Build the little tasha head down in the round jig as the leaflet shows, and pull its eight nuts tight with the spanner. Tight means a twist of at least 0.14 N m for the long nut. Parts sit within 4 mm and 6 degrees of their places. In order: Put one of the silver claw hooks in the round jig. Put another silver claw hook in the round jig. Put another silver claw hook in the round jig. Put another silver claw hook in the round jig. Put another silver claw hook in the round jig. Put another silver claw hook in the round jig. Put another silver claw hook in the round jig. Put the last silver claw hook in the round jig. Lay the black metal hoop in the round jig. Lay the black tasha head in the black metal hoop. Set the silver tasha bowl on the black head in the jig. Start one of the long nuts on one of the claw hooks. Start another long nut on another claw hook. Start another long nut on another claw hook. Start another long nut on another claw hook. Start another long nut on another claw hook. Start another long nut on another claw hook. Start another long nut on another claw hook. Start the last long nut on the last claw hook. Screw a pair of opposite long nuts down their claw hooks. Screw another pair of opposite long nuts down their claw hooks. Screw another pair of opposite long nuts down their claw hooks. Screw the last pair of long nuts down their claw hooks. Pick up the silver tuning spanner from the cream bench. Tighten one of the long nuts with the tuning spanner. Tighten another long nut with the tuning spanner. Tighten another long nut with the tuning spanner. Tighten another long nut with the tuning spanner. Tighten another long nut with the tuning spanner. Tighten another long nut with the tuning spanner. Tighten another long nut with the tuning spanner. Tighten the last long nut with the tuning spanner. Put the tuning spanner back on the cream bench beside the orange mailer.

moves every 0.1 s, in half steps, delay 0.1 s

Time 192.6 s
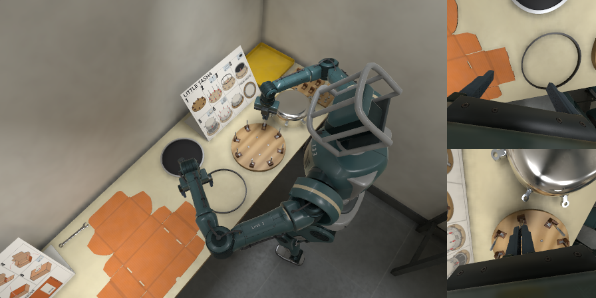C561 R528821466499600500594501467005e599767494 L450805367500600500592500538110e479743298

R500524500
R500520500
R500512500
hold
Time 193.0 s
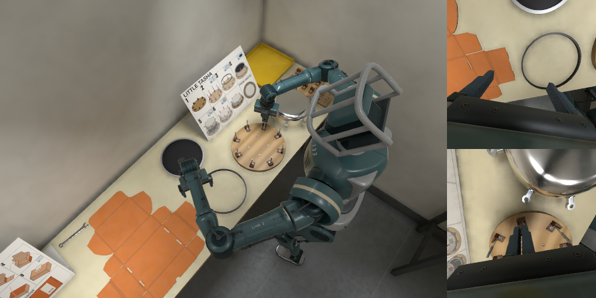C561 R528825466499600500594501467005e599769494 L451805367500600500592500538110e479743298

hold
R500506500500500500515
hold
hold
hold
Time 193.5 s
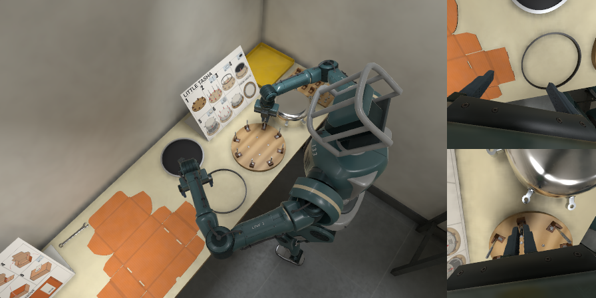C561 R528826466499600500594501467014e599770494 L451805367500600500592500538110e479743298

R500498500
hold
hold
hold
R500478500 L500508500500498500487
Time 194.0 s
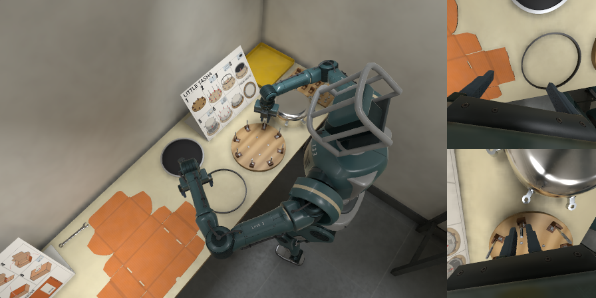C561 R528826466499600500594501467020e599770494 L450805367500600500592500538110e479743298

R498456496 L500514500500498500475
R489450476501492498500 L500518500500498500500
R480456451501484498503 L500518500500498500474
R470476422500476500500e437498482 L498520499500496500500
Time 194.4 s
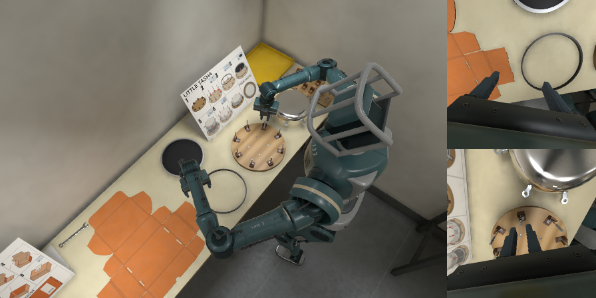C561 R526817462499600500596501471020e597768494 L451808368500600500592500540085e479744298

R461494403500470500500e422508470 L498522499500496500480
R458504393500466500500e412512459 L500524500
R455504391500466500504 L500526500500498500484
R455504394500468500500 L500528500
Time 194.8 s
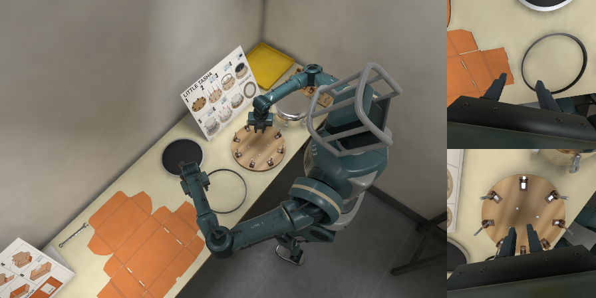C561 R518815440499600500600501494026e581769488 L450813367500600499591500542057e479746299

R456504392500466500500 L500534500502498501484
R456504392500466500500 L500542500502496501500
R456504392500468500504 L500552500500496500493
R456508392499466502500e432494421 L500562500
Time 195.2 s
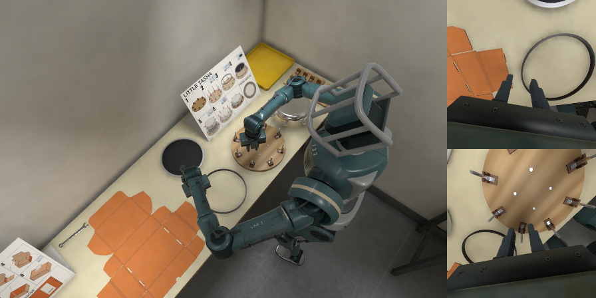C561 R509816416500600501598500519030e562771473 L450822368500600500590500544033e479749300

R459516399499468502500e442494421 L501566498
R467534416500474500500e458506426 L501556498
R476552439500480500500e476518441 L500538500
R485566464499488502500e494524462 L499518502
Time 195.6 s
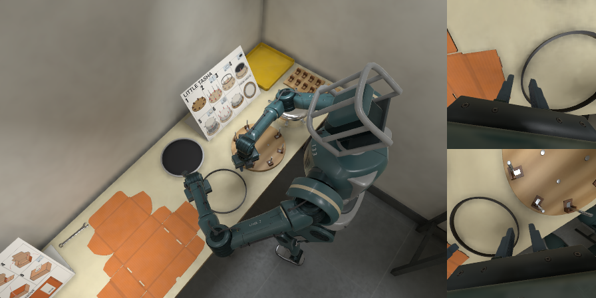C561 R501822396500600501591500540031e549771456 L450835367500600500590500544033e479754302

R492570483e504528479 L500504500
R499558494e507524490
R500540500500498500500
R499520502
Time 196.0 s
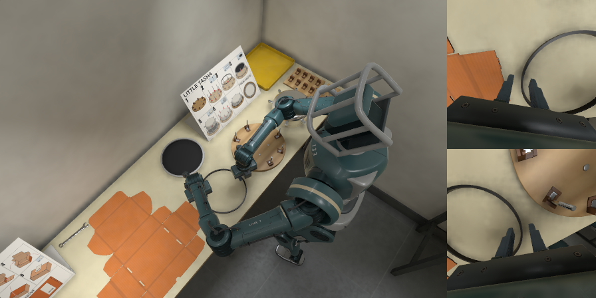C561 R499835392499600501590500544031e548776449 L450836367500600500590500544033e479755303

hold
hold
hold
R501512498 L501516503
R501526496497502501500 L501530506
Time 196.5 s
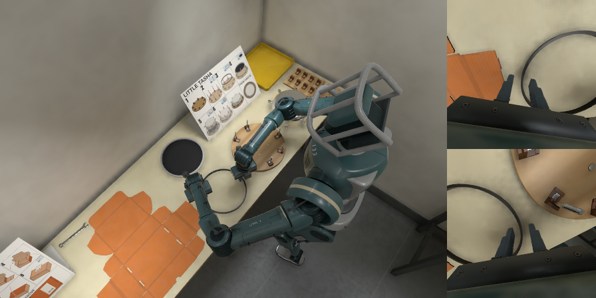C561 R499837392499600501590500545031e549777449 L450836367500600500590500544033e479755303

R499530494 L501532506
R499524497 L501526503
R499514497 L501516503
R500504500500500500469 L500506500499500502468
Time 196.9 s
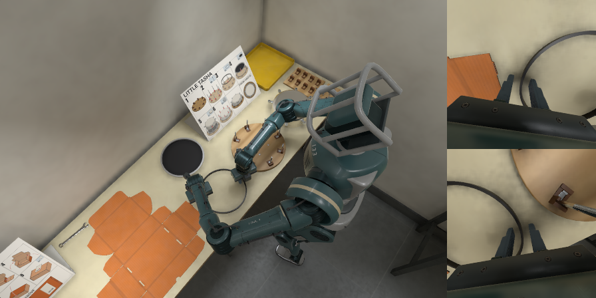C561 R499842391499600500590501544031e550780447 L450842368500600500590500544033e479758305

hold
R500500500 L500500500
hold
hold
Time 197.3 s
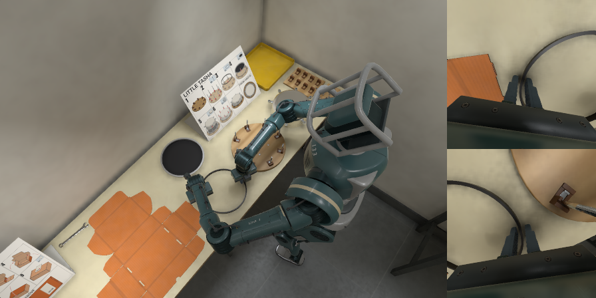C561 R499843391499600500590501544012e550780447 L450843369500600499590501544011e479758305

hold
hold
hold
R502480501 L498480499e499484494
R500458500 L500456500e499472487
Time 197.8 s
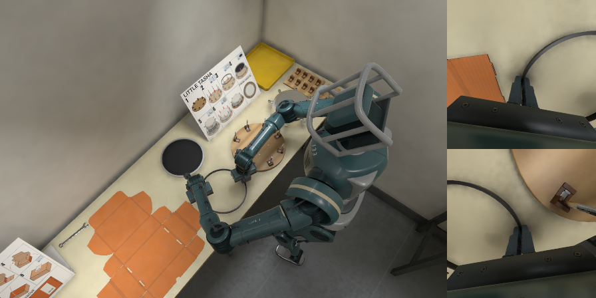C561 R499843391499600499590501544005e550780447 L451843369500600500590500544005e479758305

R500436500 L498434499
R500422500 L500422500500500500500
R499414502 L499414502
R504416505500498500500e489462517 L504416505
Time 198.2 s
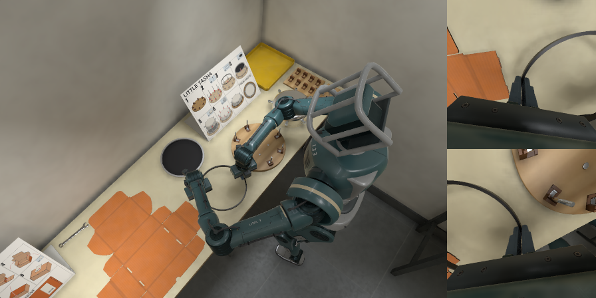C561 R499830391499600500590501544005e548775449 L451830369500600500590500544005e478752302

R517424525500494500500e500464536 L518424519500496500500
R529440550500490500500 L536440536500492500500
R544466575498488499500 L553466554500488500500
R554488589498486499500 L564488566502486501500e487494544
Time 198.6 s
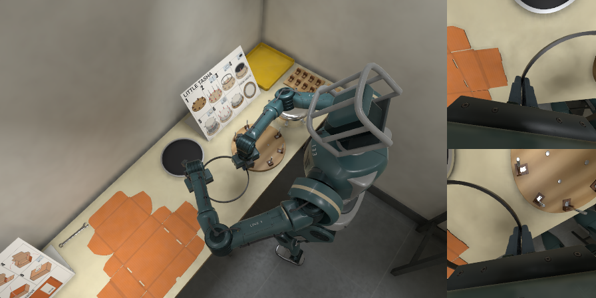C561 R502814397499600500588501547005e548768457 L455814372500600500588500548005e478747302

R558500594501484498500 L571500571502484501500
R556500592501484498500 L572500569500484500500
R556500592501484498500 L572500569500484500500
R555500594501482498500e581484570 L572502569500484500500
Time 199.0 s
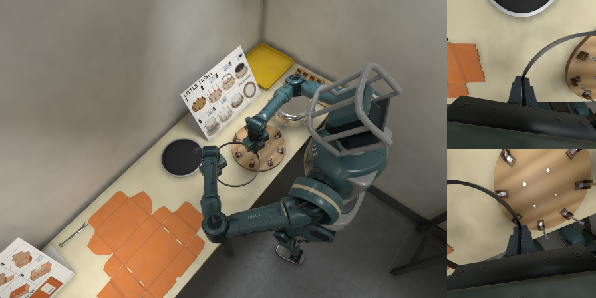C561 R514812417499600499582502557005e562768475 L470812387500600500582500558005e475747313

R555500594501482498500e585482563 L573502570500484500500
R555498594501484498500e590482557 L572500572502484501500
R555500591500484500500e592478549 L572500572502484501500
R552500587500484500500e593480540 L570502568500484500500
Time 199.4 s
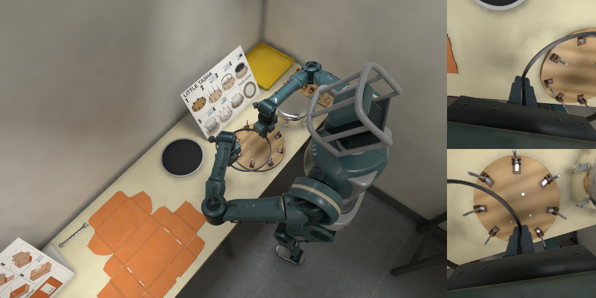C561 R526812438499600499574501567005e581765490 L486812403500600500574500567005e474748328

R544502575501486498500e578482527 L561504560500486500500
R536508562501488498500e561486516 L550510548500488500500
R522516539 L532518531500492500500
R512520518500496500500 L516522515
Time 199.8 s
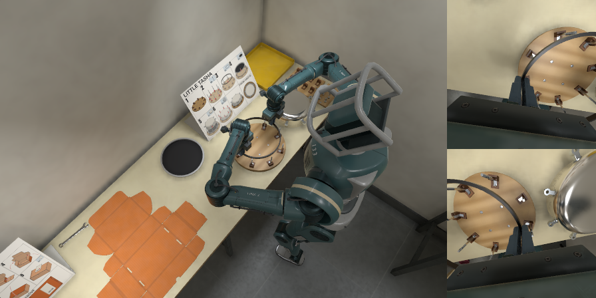C561 R535813455499600499567501574005e599761497 L500813415500600500567500574005e477750344

R504512505 L504516505502498501500
R500504500
hold
hold
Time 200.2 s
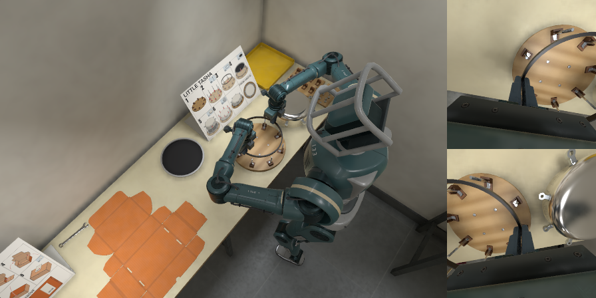C561 R537816457499600500566501575005e602761497 L502816417500600500566500575005e478752346

R500514500 L502512501499498502500
R500530500 L502526501
R500542500 L501540503e504514508
R500550500 L499550502e506520506
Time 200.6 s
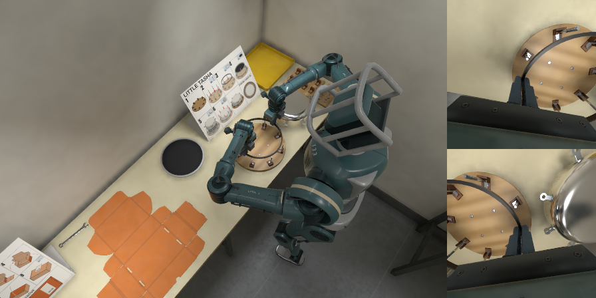C561 R537821458499600499566501575005e602763497 L502820417499600499565501576005e478754347

R501556498 L500556500499500502500e507526507
R501554498 L500554500e508528506
R501546498 L500546500e507522504
R500534500 L500534500
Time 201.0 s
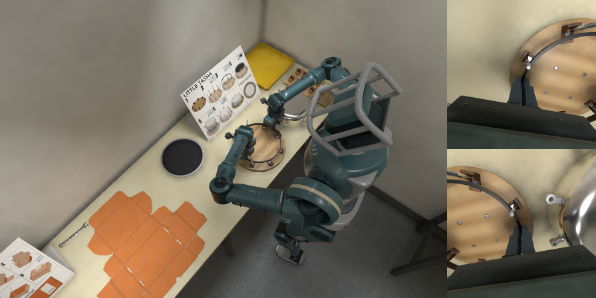C561 R537833458499600499566501575005e603767495 L502832418499600499565501576005e480759348

R500524500 L500524500
R501518498 L500520500
hold
R500502500 L500502500
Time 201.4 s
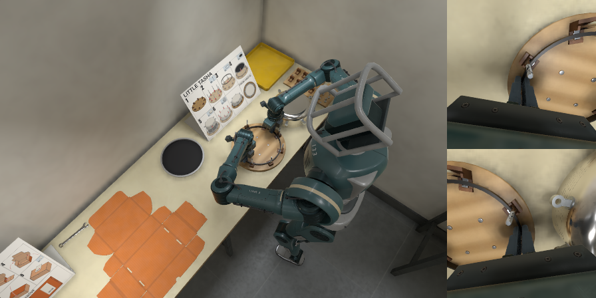C561 R537838458499600500566501575005e603770494 L502838418499600499566501575005e481762349

hold
hold
R500502500499498502517 L500500500500500500517
hold
R500500500500500500500
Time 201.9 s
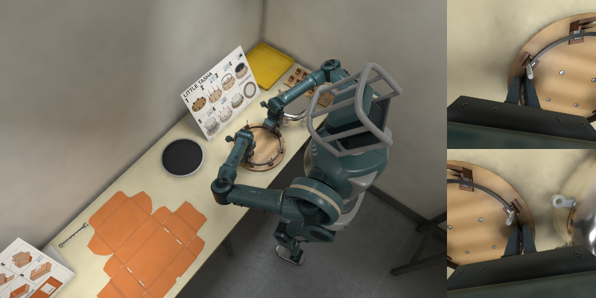C561 R537838458498600499566502576013e603770494 L502838418499600499566501575016e481762349

hold
R500500500
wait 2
R500474500 L500478500
R500444500 L500452500
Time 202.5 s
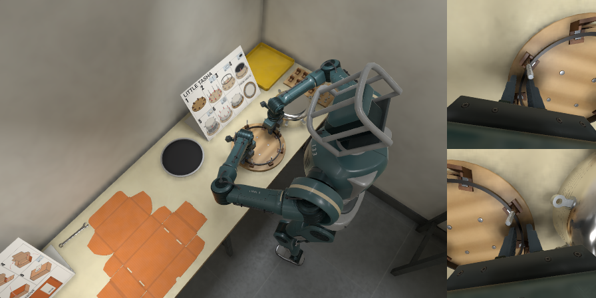C561 R537838458498600499566502575022e603770494 L502838418499600499565501576022e481762349

R500414500 L497424501
R502400508500492500500 L496410499500502500500e487448494
R515418543500458500500 L472424496500522500500
R529448579501422498500 L443450491498544499503
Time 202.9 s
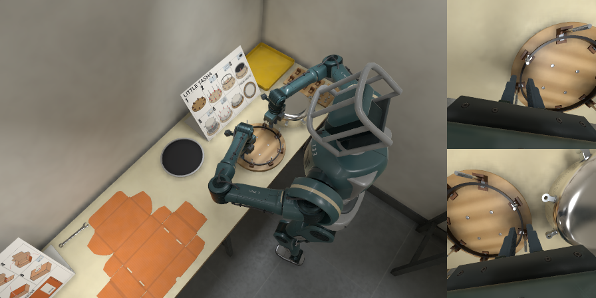C561 R537821458498600499564502577022e604763497 L502823417499600499566501575022e478754348

R534470594501408498500 L428476489499556497500
R533480596501406498500 L421494486501560498503
R531484598501406498500 L418500486500562500500
R533484596500406500500e549472499 L420500488500562500500
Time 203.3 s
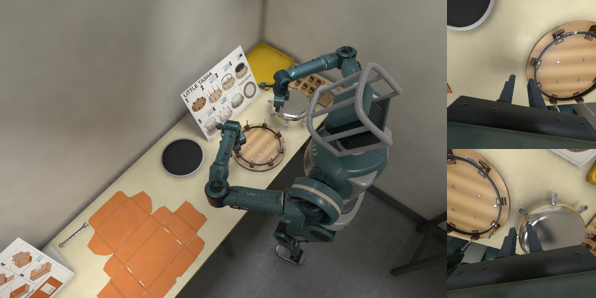C561 R544813478499600499504501600022e617755499 L487816415500600500590500544027e476750341

R535484595500406500500e547472498 L418502486500564500500
R534484594503406499500e535476497 L419502485500564500500
R532484593503408499500e527488496 L419502485500564500504
R532484593501410498500e521488497 L413504486500568500500
